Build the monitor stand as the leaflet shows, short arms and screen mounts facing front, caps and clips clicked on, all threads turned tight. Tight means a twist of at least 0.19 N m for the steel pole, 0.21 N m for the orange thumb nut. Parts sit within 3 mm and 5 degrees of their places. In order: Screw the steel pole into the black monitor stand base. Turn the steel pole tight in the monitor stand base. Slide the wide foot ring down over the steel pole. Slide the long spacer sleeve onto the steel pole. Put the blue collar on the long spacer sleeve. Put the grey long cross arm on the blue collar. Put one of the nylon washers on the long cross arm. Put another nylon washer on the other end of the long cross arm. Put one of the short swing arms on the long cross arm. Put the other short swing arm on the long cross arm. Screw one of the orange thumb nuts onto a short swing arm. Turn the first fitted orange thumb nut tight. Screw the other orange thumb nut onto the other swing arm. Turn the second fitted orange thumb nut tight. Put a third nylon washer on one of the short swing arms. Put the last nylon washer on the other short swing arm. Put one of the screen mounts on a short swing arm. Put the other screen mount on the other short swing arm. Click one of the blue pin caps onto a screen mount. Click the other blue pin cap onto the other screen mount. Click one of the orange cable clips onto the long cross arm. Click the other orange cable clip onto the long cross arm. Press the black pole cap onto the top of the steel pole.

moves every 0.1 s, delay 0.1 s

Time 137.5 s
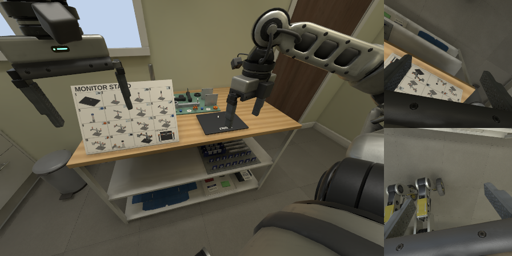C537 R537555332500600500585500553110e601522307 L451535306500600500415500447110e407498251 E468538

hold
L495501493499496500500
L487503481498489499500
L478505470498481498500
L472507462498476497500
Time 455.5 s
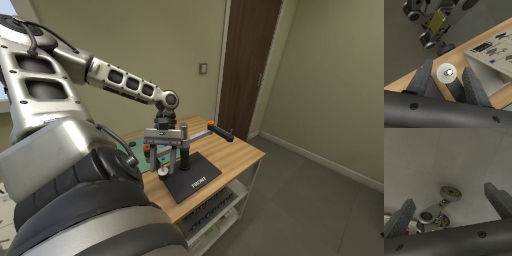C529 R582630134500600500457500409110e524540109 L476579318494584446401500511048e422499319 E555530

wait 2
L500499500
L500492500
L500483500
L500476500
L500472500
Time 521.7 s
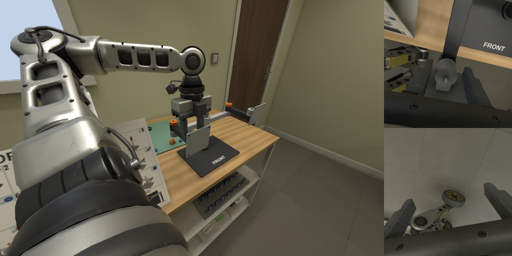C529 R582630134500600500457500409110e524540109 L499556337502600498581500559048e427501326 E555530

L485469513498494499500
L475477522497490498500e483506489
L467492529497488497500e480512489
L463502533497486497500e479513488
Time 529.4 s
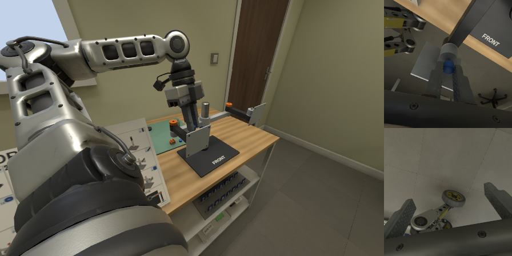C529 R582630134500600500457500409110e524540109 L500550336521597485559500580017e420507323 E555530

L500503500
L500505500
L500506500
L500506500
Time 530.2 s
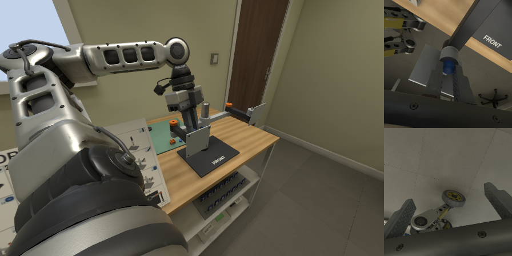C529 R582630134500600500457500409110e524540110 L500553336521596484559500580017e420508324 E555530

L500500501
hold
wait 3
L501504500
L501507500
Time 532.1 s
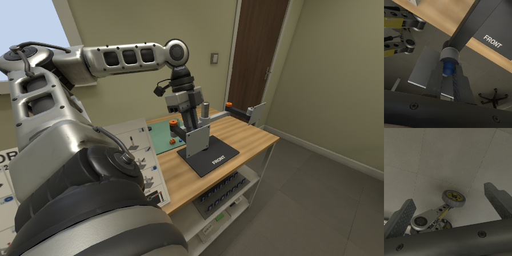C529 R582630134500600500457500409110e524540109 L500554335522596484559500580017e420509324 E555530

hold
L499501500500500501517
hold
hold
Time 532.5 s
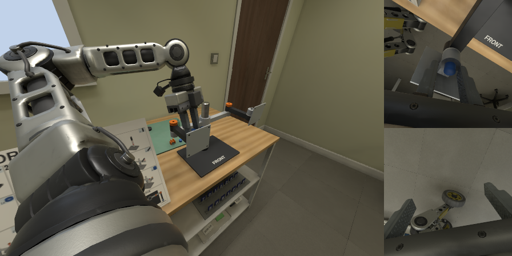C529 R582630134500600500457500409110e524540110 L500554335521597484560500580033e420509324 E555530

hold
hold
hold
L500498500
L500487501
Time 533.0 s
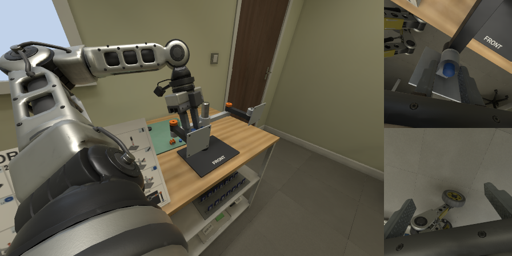C529 R582630134500600500457500409110e524540109 L500554335521597484559500580034e420509324 E555530

L497476503501498501500
L485476512502493504500e497485488
L472483522504487507500
L463496529505483509500
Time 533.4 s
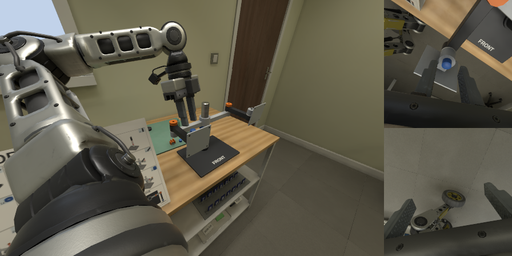C529 R582630134500600500457500409110e524540109 L493545341517598490550501586034e419504319 E555530

L459507532505481510500
L458512532504481511500e495490485
L458513532504481512500e499488488
L458515531503481512500e502490493
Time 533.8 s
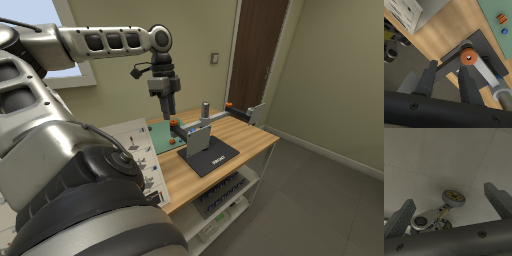C529 R582630134500600500457500409110e524540109 L475549355502600499523501597034e416500313 E555530

L459519530502481512500
L461523529501482511500
L464527526501484511500
L469534522500486509500
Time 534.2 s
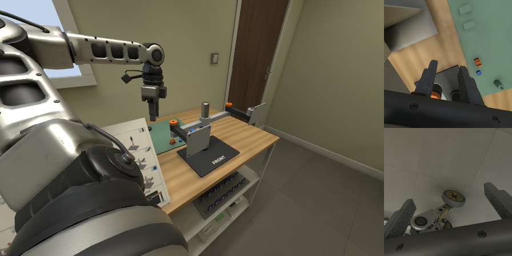C529 R582630134500600500458500409110e524540109 L458558367486599499496501600034e418499314 E555530

L475541518500488507500
L479544514500491506500
L483542511500492505500
L487535508500494504500e506509513
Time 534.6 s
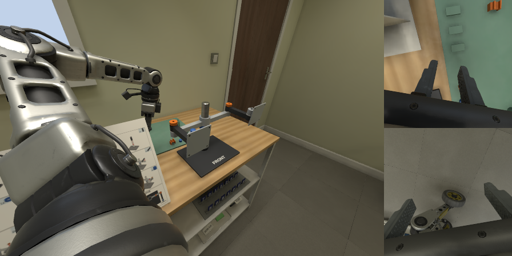C529 R582630134500600500457500409110e524540109 L448577374477597495480500598034e420504321 E555530

L491525506500496503500e506506511
L495513503500498502500
hold
hold
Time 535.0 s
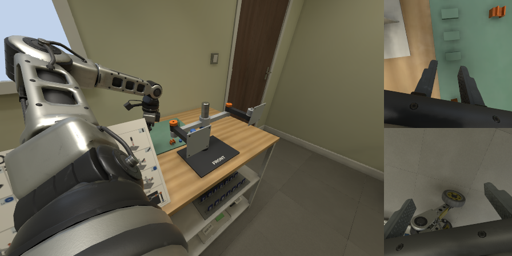C529 R582631134500600500457500409110e524540109 L446584376474596494476500597034e421506323 E555530

L501500500
R500499500
R500495500e500496500 L500495500e500496500
R500488500e500488500 L500487500e500488500
R500480500e500481500 L500479500e500481500
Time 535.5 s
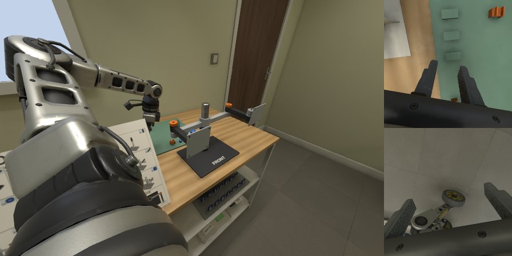C529 R582630134500600500458500409110e524541109 L446584376474596494477500597034e421506323 E555530

R500475500e499477500 L500475500e500478499
R500476500e499478500 L500476500e500479499
R500479500e499480500 L500479500e500480500
R500481500e500480500 L500481500e500480501
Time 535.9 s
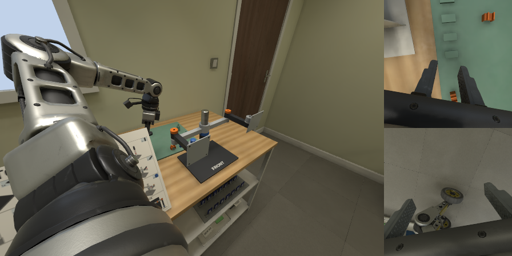C529 R582628134500600500457500410110e523539109 L446582376475597494477500597034e421505323 E555530

R500485500e502481500 L500485500e501480502
R500492500e502488500 L500493500e501488502
hold
R500500500
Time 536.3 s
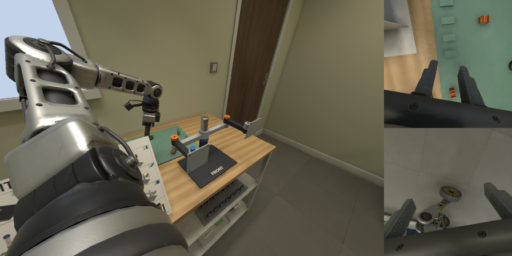C529 R582631134500600500458500409110e524540109 L446584376475597494477500597034e421506324 E555530

hold
hold
hold
B506500500
B519500500
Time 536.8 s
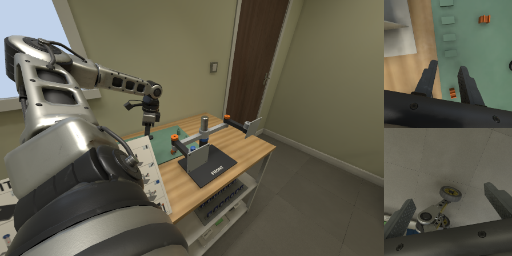C529 R582630134500600500458500409110e524540109 L446584376475597494477500597034e421506323 E555530

B534500501
B546500501
B553500501
B556500501
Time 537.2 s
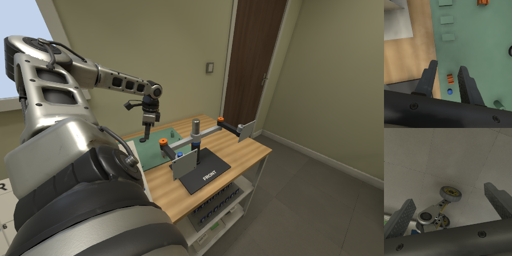C529 R582630134500600500457500409110e524540109 L446584376475597494477500597034e422506323 E555530

B555500502
B549500501
B539500501
L499499499 B526500501
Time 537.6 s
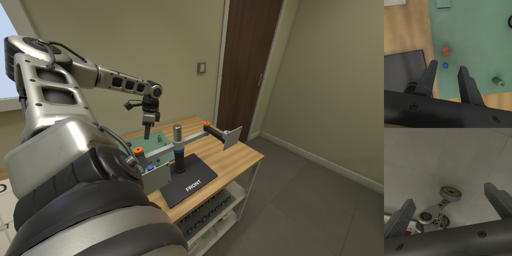C529 R582630134500600500458499409110e524540109 L445584376474596494477500597034e421506323 E555530

B511500500
hold
hold
hold
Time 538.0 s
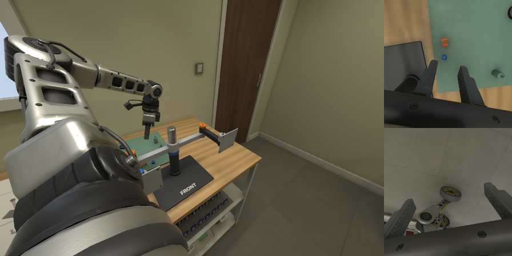C529 R582630134500600500457500410110e524540110 L446584376475597494477500597034e422506324 E555530

hold
hold
hold
L501512500500502500500
L501525501500503500500
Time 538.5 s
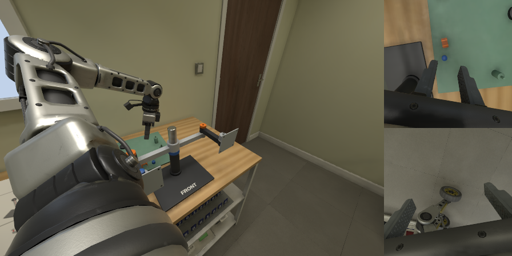C529 R582630134500600500457500409110e524540109 L446584376475597494477500597034e422506323 E555530

L501535501500504500500
L501538501500505500500
L501534500
L501525500500502500500
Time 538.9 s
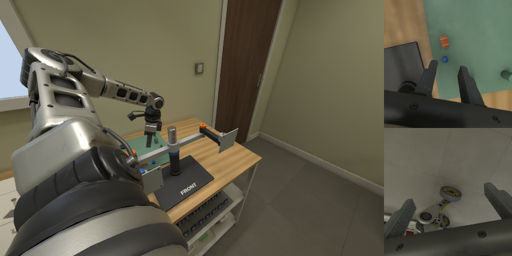C529 R582630134500600500457500409110e524540109 L446600376474596495483500599034e423513328 E555530

L501513500
L500504500
hold
hold
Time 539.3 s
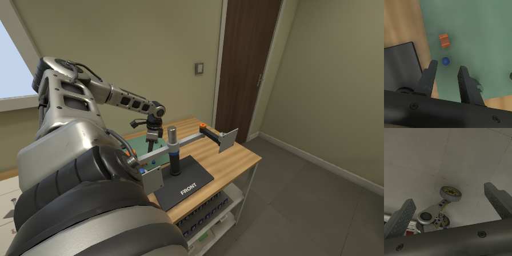C529 R582630134500600500457500409110e524540109 L446605376474597496484500599034e423514329 E555530

hold
hold
hold
L499500500
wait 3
L500511500
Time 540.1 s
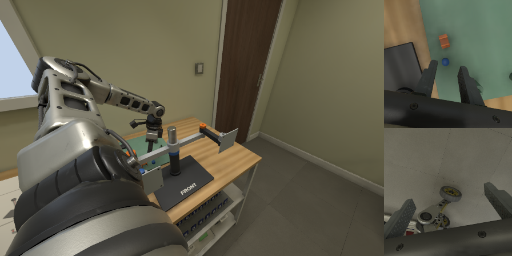C529 R582630134500600500457500409110e524540109 L446605376474597496484500599034e423514329 E555530

L501523500
L501531500
L500533500
L500529500
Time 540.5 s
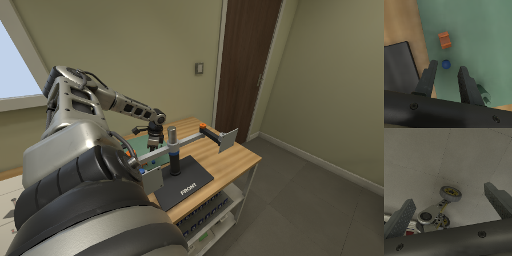C529 R582630134500600500457500409110e524540109 L446617376474597495484500599034e425521333 E555530

L500523500
L500517500
L500513499
L500507500
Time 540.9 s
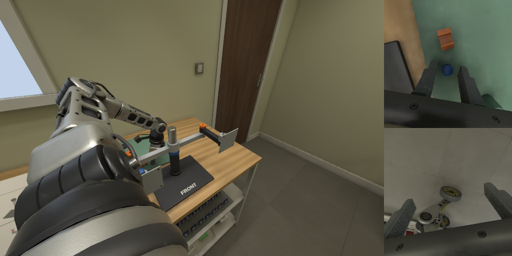C529 R582630134500600500457500409110e524540109 L446625376474597496484500599034e426526335 E555530

hold
L500500500
hold
L500500500500499500466
hold
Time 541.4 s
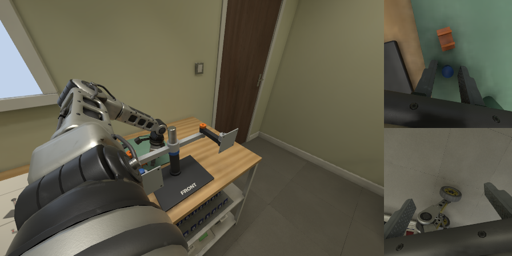C529 R582630134500600500457500409110e524540109 L446626376474597496484500599025e426527335 E555530

hold
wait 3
L500498500
L500485500
L500470500
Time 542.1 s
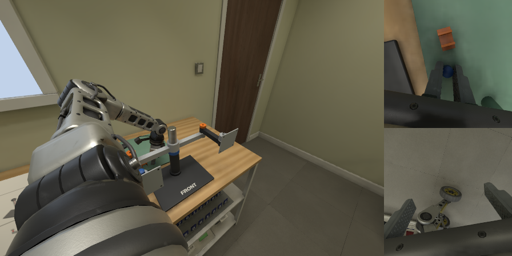C529 R582630134500600500457500409110e524540109 L446626376474597495483500599016e426527335 E555530

L500458500
L500450500
L500446500
L500446499500500500500
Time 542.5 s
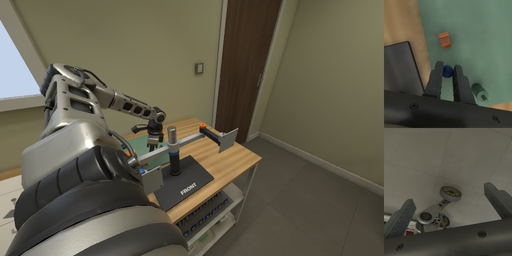C529 R582630134500600500457500409110e524540109 L446605376474597496483500599016e423513328 E555530

L500446499
L501446499500501500500
L509449497500506500500
L519453495499512500500
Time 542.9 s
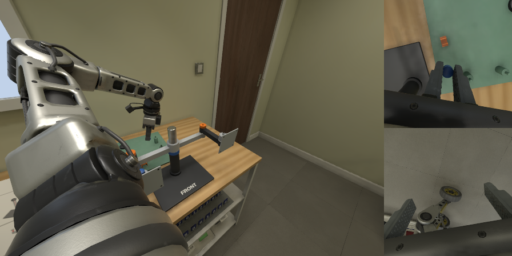C529 R582630134500600500457500409110e524540109 L447581376474597497485499599016e421504322 E555530

L529458492499518500500e503489495
L537464489500523500500e506490499
L541468488500525500500
L544473488500526500500
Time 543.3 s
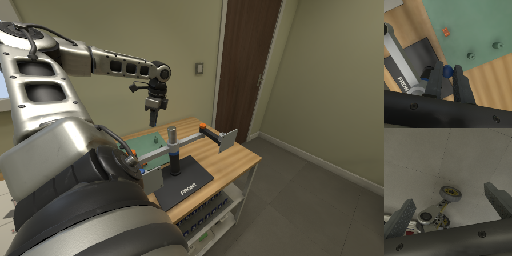C529 R582630134500600500457500409110e524540109 L461563371474596505516499599016e423500321 E555530

L547483487500529500500
L550492485500531500500e516500514
L553498485499531499500e521497514
L554502485499531499500e525495514
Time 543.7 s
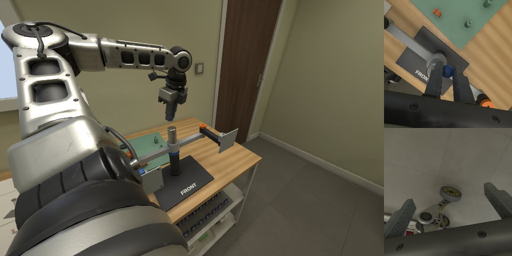C529 R582630134500600500457500409110e524540109 L479556366477596514552500585016e428500325 E555530

L554503484500532499500e528491512
L554502484500532499500e530488509
L554502484500532499500e533487507
L554502485500532499500e535487505
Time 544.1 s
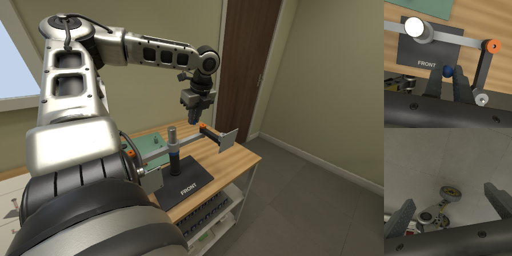C529 R582630134500600500457500409110e524540109 L506557358487596524589501546016e445494331 E555530

L554502485500531499500
L552502485500530499500
L543502487499525499500
L531501491499518499500
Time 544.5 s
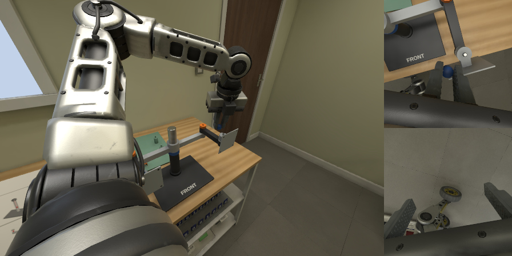C529 R582630134500600500457500409110e524540109 L528558351499596527600501501016e460490332 E555530

L516501496500510499500
L506500499
hold
hold
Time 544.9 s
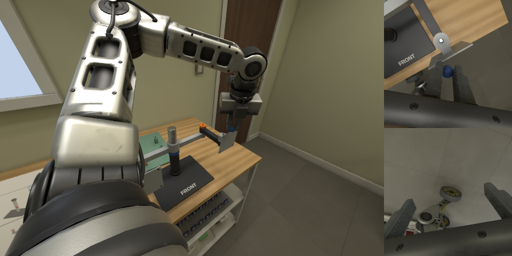C529 R582630134500600500457500409110e524540109 L535558349503596526599500488016e462490332 E555530

hold
hold
L499500501
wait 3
L497499509
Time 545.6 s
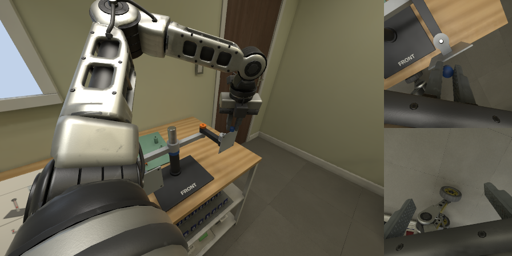C529 R582630134500600500457500409110e524540109 L534558349503596526599500488016e462490332 E555530

L494498518
L491500524
L491504526
L495512518
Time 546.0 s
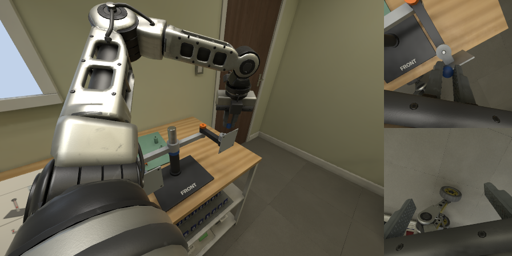C529 R582630134500600500457500409110e524540109 L532558357503597526599500488016e459493335 E555530

L498518508
L499516502
L500511500
L500510499
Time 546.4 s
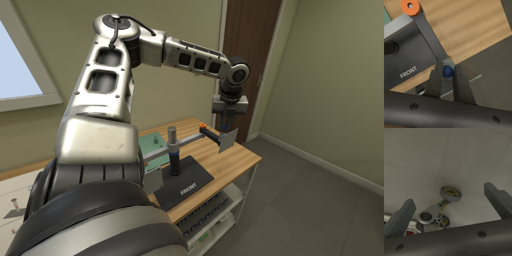C529 R582630134500600500457500409110e524540109 L531565361503596526599500488016e459496336 E555530

L500509499
L500505500
hold
hold
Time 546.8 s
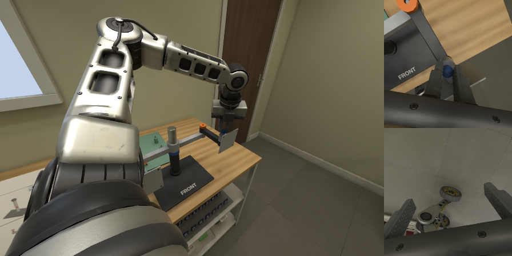C529 R582630134500600500457500409110e524540109 L531568361503596526599500488016e460496337 E555530

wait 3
L500502500
L500505500
L500506500
L500507500
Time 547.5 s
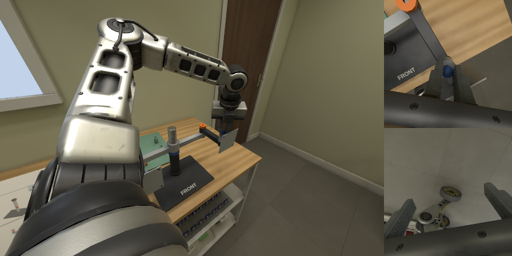C529 R582630134500600500457500409110e524540109 L531568361503596526599500488016e460496337 E555530

L500507500
L500506500
L499507499
L499508499
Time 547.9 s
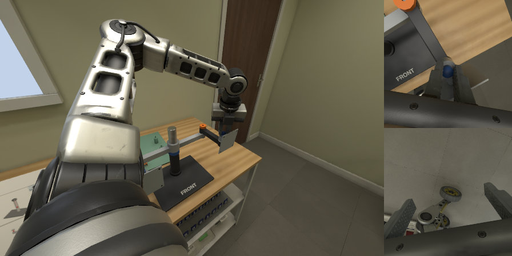C529 R582631134500600500457500409110e524540110 L531571361503596527599500488016e461497337 E555530

L500500500500500500500
L499500500499500500500
hold
hold
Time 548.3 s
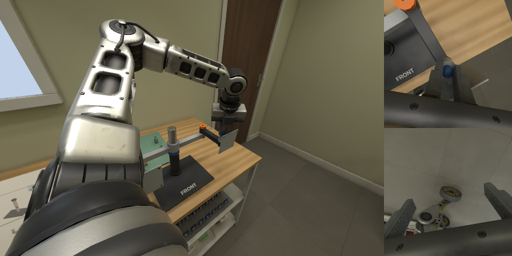C529 R582630134500600500457500409110e524540109 L531570361504596526599499488016e460497337 E555530

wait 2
L499503499
L499506500
L498509500
L498512500499500501500
L498514500
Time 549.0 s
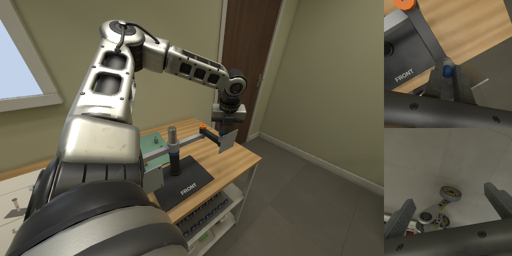C529 R582631134500600500457500409110e524540110 L531571361504596527599499488016e460497338 E555530

L498516500
L498517500
hold
hold
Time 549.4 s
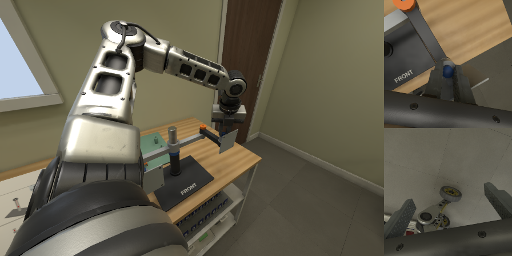C529 R582631134500600500457500410110e524540110 L531571362504596528599499488016e461497338 E555530

L498508499
L499501499
L499499499
hold
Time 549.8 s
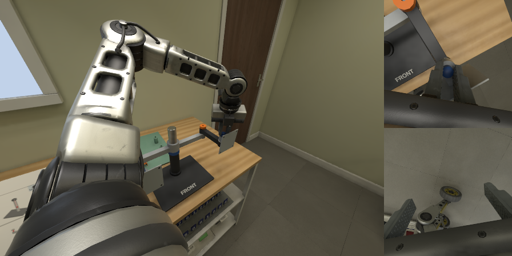C529 R582630134500600500458500409110e524540109 L531571361503596527599500488016e460497337 E555530

L500500498499501500500
L500500497499502500500
hold
hold
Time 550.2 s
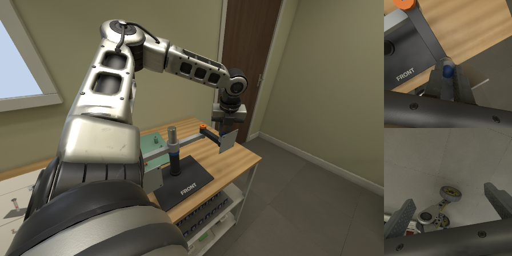C529 R582630134500600500457500409110e524540109 L531571360504596526599500487016e460497337 E555530

L500501500500500500500
hold
L500501500500500500511
hold
L500500500
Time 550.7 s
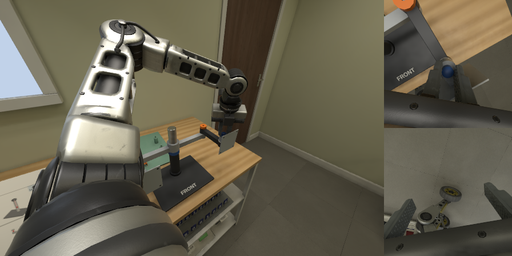C529 R582630134500600500457500409110e524540109 L531571360503596526599500487027e460497337 E555530

hold
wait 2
L500498500
L499485500
L495472501499499500500
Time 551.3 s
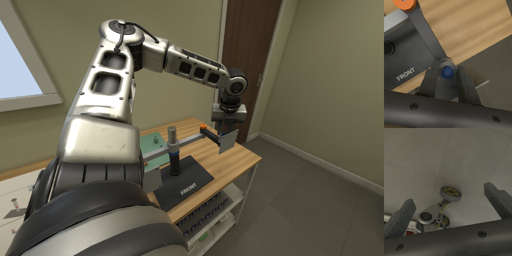C529 R582630134500600500457500409110e524540109 L531568360504596526599500487027e459496337 E555530

L480470502498495500500
L462475504497491500500
L450486506496488500500
L446496506496487501500
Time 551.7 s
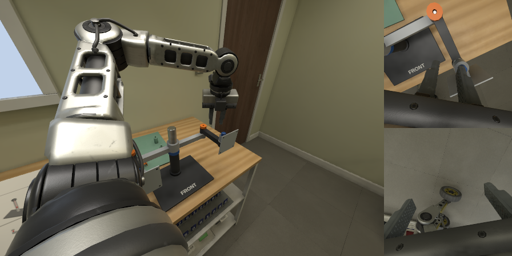C529 R582630134500600500457500409110e524540109 L516557362501597522600499499027e445500335 E555530

L449501506496488501500
L453501505496489500500e464545501
L460501504496490500500e473551503
L471502503497493501500e485535501
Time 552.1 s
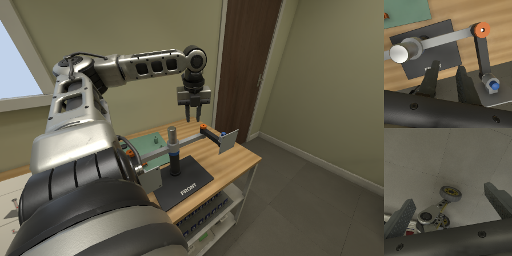C529 R582631134500600500457500409110e524540109 L496557364499599516599498515027e429519335 E555530

L478501502498495502500e486490487
L478500502499495501500e484466477
L477499502499494500500e485474478
L475500503498494500500
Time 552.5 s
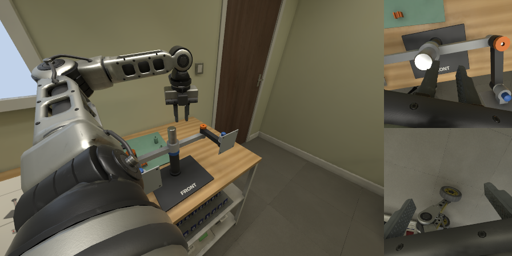C529 R582631134500600500457500409110e524540110 L486557365497599514597500523027e423513328 E555530

L463501505497491499500
L451504506496488499500
L449515506496488499500
L454528505497489499500
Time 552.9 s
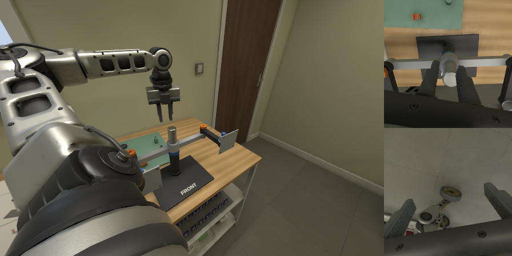C529 R582630134500600500457500409110e524540109 L467560368497600508592500538027e414509317 E555530

L461538504497491499500
L467544504498492499500
L471548504498493500500
L474549503498494500500
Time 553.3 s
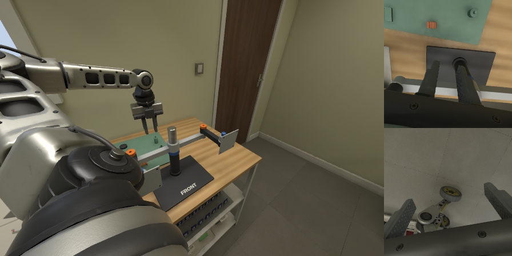C529 R582630134500600500457500409110e524540109 L453576369499600504587499549027e410509311 E555530

L477551502499494499500
L478551502499495499500
L479550503499495500500
L481548502499495500500
